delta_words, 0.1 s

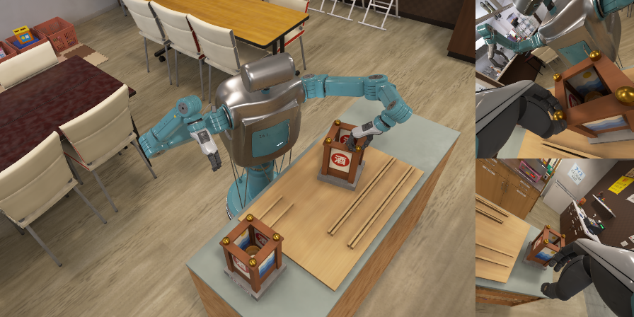R -181 947 883, 1 100 0, 42 0 -91, 35, tips 15 22 124, 24 72 125, 7 71 125. L 379 1047 1006, -1 100 0, 100 1 -9, 18, tips 17 -30 124, 24 -63 125, 7 -64 125. Base. Camera 2101, -7 73 68, 100 10 0

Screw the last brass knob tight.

R up 1 away 1 open 1t500500500i499500500m500500500 L right 0 ccw 6 open 1t500501500i499499500m500499500 B500500500
